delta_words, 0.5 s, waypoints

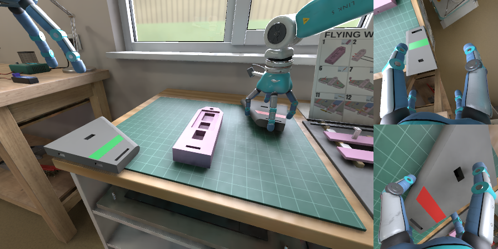R 245 192 437, 9 99 9, 94 -6 -34, 98, tips 0 -57 124, 85 0 117, 0 55 124, -85 0 116. L -237 32 242, 0 100 0, 19 0 -98, 126, tips 0 73 123, 73 0 123, 0 -73 123, -73 0 123. Base. Head 3 28. Camera 231, 0 46 89, 100 0 0

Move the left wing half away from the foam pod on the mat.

R left 4 down 14 away 2 tipaway 0 open 2t500498500i500500500m500502500r500500500 L right 0i500500500m500500500r500500500 B500500500
